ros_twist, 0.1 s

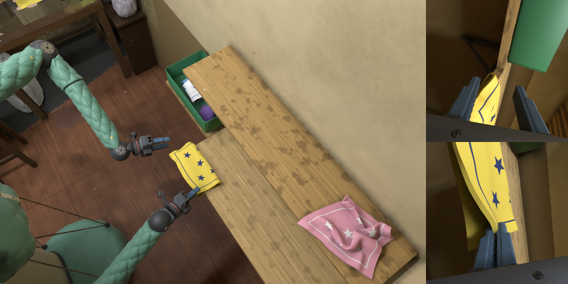R 730 -182 805, 92 22 -31, 30 8 95, 3. L 734 92 801, 94 -23 -26, 26 -6 96, 47. Base. Camera 595 -554 2079, 23 37 -90, 84 -55 -2

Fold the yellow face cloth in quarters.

right_twist: {linear: {x: 0.000, y: 0.000, z: 0.000}, angular: {x: 0.00, y: 0.00, z: 0.00}}
right_gripper: {position: 0.003}
left_twist: {linear: {x: 0.041, y: 0.021, z: -0.032}, angular: {x: -0.02, y: -0.15, z: 0.28}}
left_gripper: {position: 0.055}
cmd_vel: {linear: {x: 0.000, y: 0.000}, angular: {z: 0.00}}
